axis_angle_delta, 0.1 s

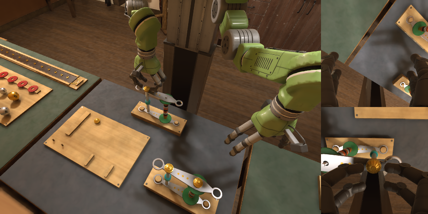R 317 -18 1033, 0 0 -100, 4 -100 0, 32, tips 19 -24 130, 18 24 131, -18 24 131, -18 -24 131. L 422 395 1081, 0 0 -100, 59 -81 0, 126, tips 18 74 147, 18 -74 147, -18 -74 147, -18 74 147. Base. Camera 768 258 1540, -57 -28 -77, -45 89 1

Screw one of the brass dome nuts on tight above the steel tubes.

right position: 0.3 -0.8 -0.1; rotation: -0.02 0.01 1.00 28.0; gripper: 3.2; thumb: 0.0 0.0 0.0; index: 0.0 0.0 0.0; middle: 0.0 0.0 0.0; ring: 0.0 0.0 0.0
left position: 0.0 0.0 0.0
